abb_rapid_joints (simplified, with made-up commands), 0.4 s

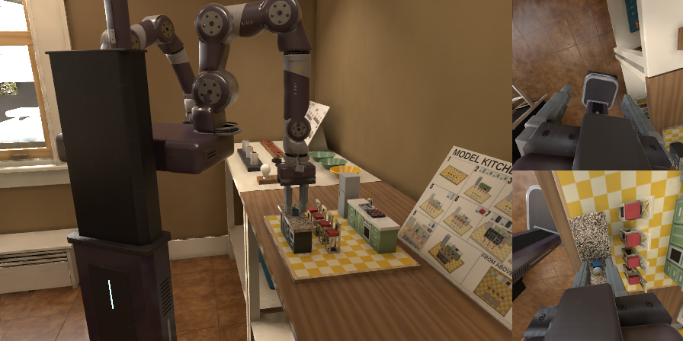R joints 81 4 67 108 -13 1 -97, 94 -399 112, 0 0 -100, 48 -88 0, 30. L joints -13 35 24 93 0 28 13, 452 98 163, 0 0 -100, 0 -100 0, 94. Torso joints 827. Base. Camera -823 -620 493, 90 33 -28, 34 -94 -2
T_ROB_R: MoveAbsJ [80.9,4.2,67.4,107.6,-12.6,1.0,-97.2], v10, fine, tool0;
T_ROB_R: g_MoveTo 30.4;
T_ROB_L: MoveAbsJ [-12.9,35.0,24.5,92.9,-0.1,27.7,13.0], v10, fine, tool0;
T_ROB_L: g_MoveTo 94.0;
Set_torso [826.6];
Set_base [0.0,0.0,0.0];

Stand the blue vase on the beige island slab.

T_ROB_R: MoveAbsJ [81.5,5.4,53.2,119.8,-10.1,1.7,-100.5], v150, fine, tool0;
T_ROB_R: g_MoveTo 70.4;
Set_base [0.1,0.0,0.0];
